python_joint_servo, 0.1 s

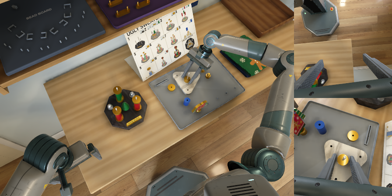R joints 102 62 -109 93 -58 73 -75, 583 -353 33, -7 45 -89, 99 15 0, 43. L joints 151 54 -115 119 -48 98 -120, 405 297 312, 0 0 -100, 0 100 0, 128. Torso joints 558. Base. Camera 204 151 1054, 36 -22 -91, -55 -84 -1
right.servo_j([1.789, 1.090, -1.904, 1.628, -1.014, 1.281, -1.314])
right.gripper.move(0.043)
left.servo_j([2.642, 0.949, -2.016, 2.083, -0.844, 1.703, -2.098])
left.gripper.move(0.128)
torso.move(0.558)
base.move(0.000, 0.000, 0.000)

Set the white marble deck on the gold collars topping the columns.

right.servo_j([1.789, 1.090, -1.903, 1.626, -1.012, 1.284, -1.315])
right.gripper.move(0.000)
